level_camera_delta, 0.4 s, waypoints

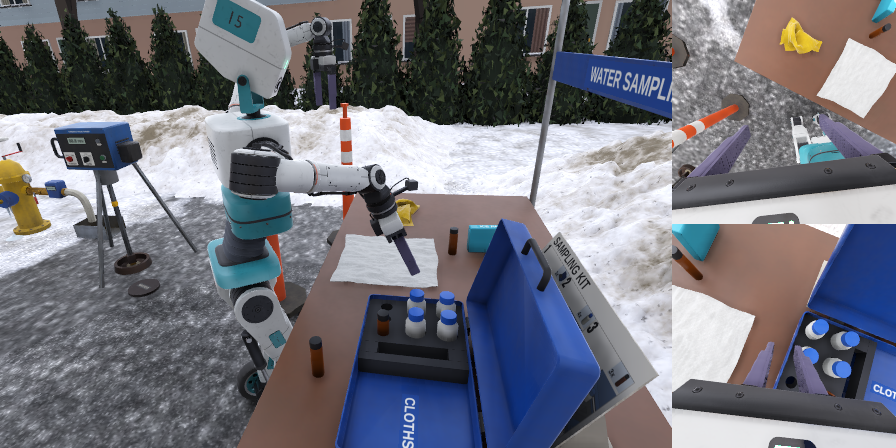R 168 522 871, 41 91 1, 4 0 -100, 37. L -48 202 1528, 0 100 0, 39 0 -92, 128. Base. Camera 667, -2 42 91, 100 5 0

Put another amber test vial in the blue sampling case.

R589494636499480509500 L500500500500500500500 B500500500
